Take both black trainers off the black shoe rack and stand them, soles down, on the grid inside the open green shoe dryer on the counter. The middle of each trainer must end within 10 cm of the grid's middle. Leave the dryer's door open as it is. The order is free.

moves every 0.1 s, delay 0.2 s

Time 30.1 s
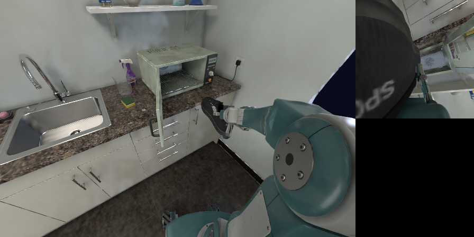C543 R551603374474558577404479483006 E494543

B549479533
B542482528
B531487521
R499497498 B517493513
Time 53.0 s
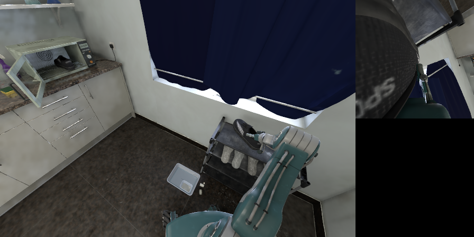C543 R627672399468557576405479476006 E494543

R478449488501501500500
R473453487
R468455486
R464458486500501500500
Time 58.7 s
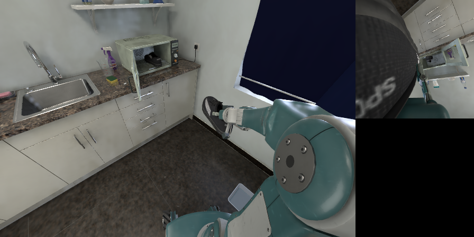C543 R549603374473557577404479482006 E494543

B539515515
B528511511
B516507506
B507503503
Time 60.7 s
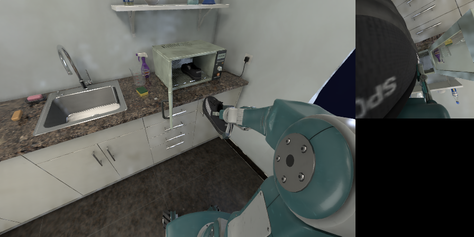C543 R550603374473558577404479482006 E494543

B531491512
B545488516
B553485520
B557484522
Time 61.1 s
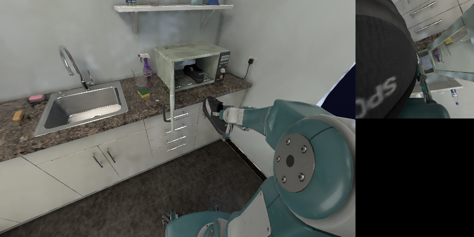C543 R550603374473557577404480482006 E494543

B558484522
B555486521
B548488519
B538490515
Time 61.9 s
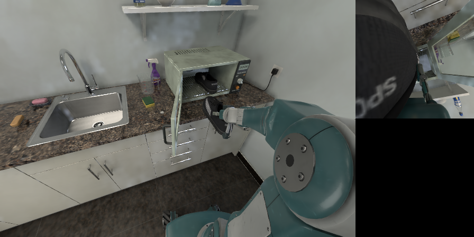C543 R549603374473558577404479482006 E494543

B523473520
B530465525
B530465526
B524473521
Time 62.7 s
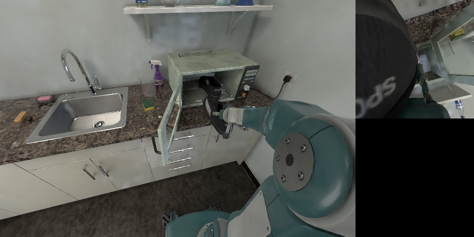C543 R549604374473557577404479482006 E494543

hold
hold
hold
hold
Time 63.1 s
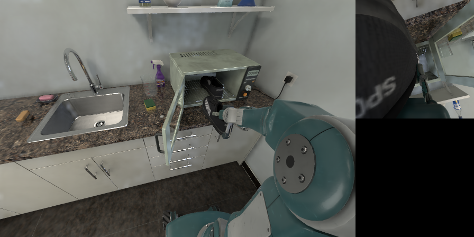C543 R550603374473557577404480482006 E494543

hold
hold
R500497514500500501500
R499496530500500503500
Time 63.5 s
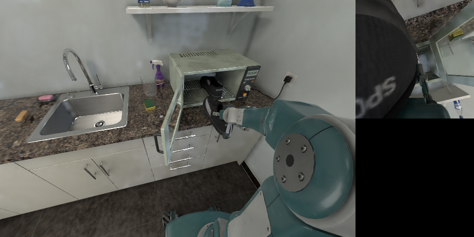C543 R550603374473557577404479482006 E494543

R496497540500499504500
R494497543501499504500
R491498546
R490498548
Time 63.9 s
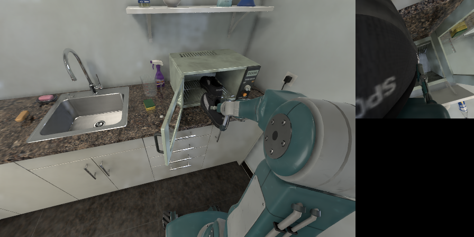C543 R548603387470557576405475481006 E494543

R489499549
R489500549
R488501548
R488501548
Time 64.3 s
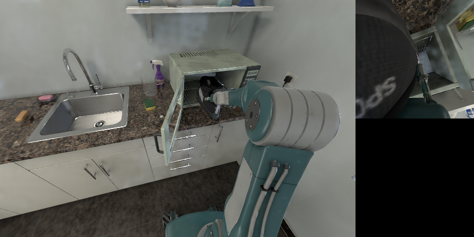C543 R544604409469556576405474481006 E494543

R488501548
R488501548
R489501545
R490501541
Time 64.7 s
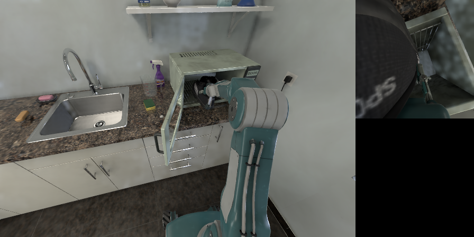C543 R539605427469556577405474481006 E494543

R492500534501501500500
R494500528
R495501522
R496502518
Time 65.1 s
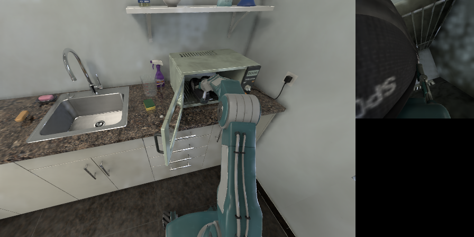C543 R534607447469556577405474481006 E494543

R497502514
R498503511
R498503508
R498503506
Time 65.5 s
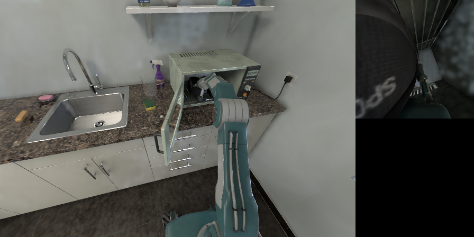C543 R532609455469556577405474481006 E494543

R499500503
hold
hold
hold
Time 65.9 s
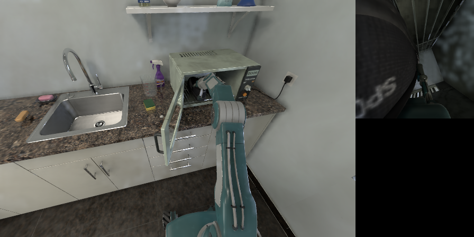C543 R532610457469556577405474481006 E494543

R500498499
hold
hold
R500498499500500500500
hold
R500498499501500500500
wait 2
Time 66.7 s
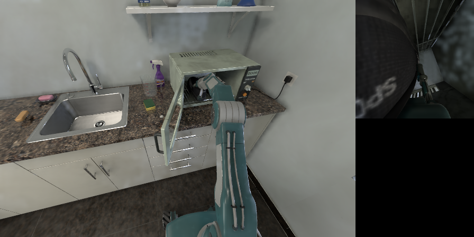C543 R532610457469556577405474481007 E494543

R501498499500500500527
hold
hold
R500498499
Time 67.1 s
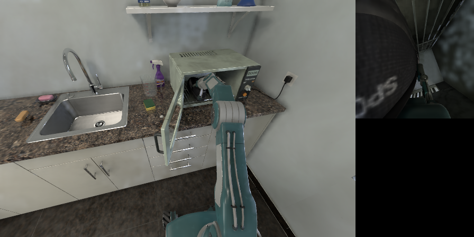C543 R532610457469557577405474481008 E494543

hold
hold
R501497496
R505491488
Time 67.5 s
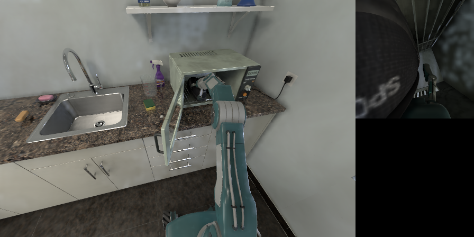C543 R532610457469556577405474481034 E494543

R510483478
R513476468
R515473461
R516473457
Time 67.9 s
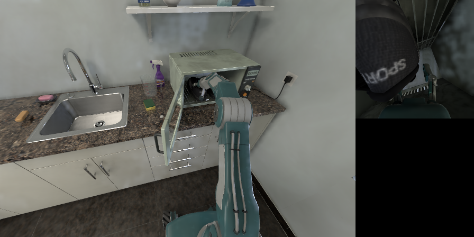C543 R534607452469556577405474481034 E494543

R516476454500500501536
R516480450
R515485448
R513490447
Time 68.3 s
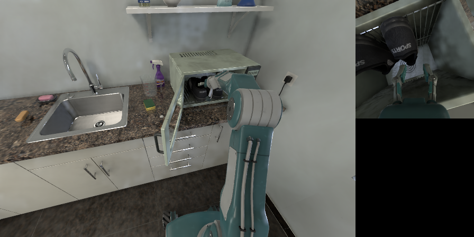C543 R541595432469556577405473481039 E494543

R511494446
R511496445
R510498446
R509499448
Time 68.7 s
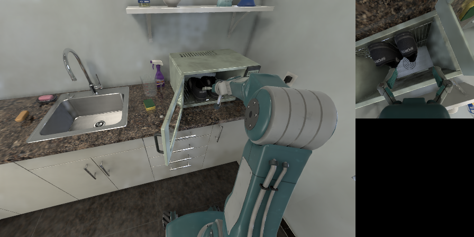C543 R546592409469556577405473482070 E494543

R508500451
R506500456
R505500464
R503500479
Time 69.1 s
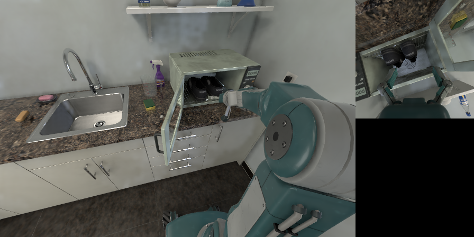C543 R550592387469556577405473482070 E494543

hold
hold
R501498500
hold
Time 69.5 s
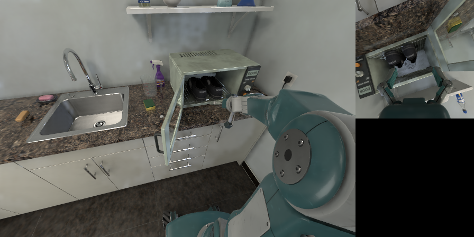C543 R551593380469556577405473482070 E494543

hold
R502499499
R503499499
hold
hold
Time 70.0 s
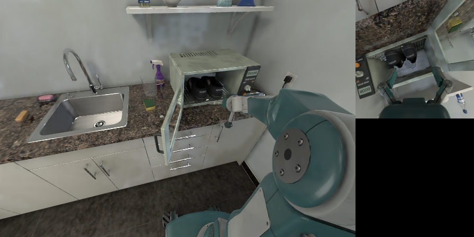C543 R551593380469556577405473481070 E494543

hold
hold
hold
hold
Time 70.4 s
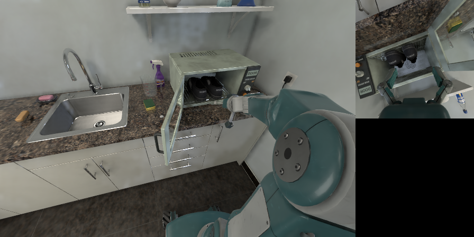C543 R552593380469556577405473481070 E494543

hold
hold
hold
hold
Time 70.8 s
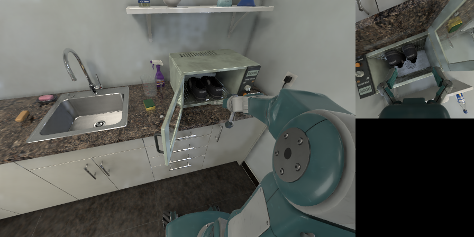C543 R552593380469556577405473481070 E494543

done
